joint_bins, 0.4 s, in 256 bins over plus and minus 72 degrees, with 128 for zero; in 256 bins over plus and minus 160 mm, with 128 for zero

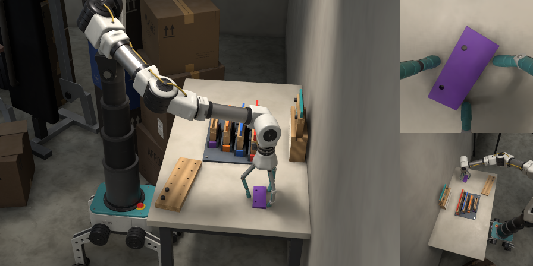R joints 59 42 -73 58 72 -74 15, 647 -445 12, 0 0 -100, 100 1 0, 80, tips 0 -46 200, 40 23 199, -40 23 199. Torso joints 520. Base. Camera 622 -2037 1381, -10 82 -57, 99 13 0

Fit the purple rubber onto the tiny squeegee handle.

128 128 128 128 128 128 128 82 128 139 128 119 123 128 137 123 128 128 128 128 128
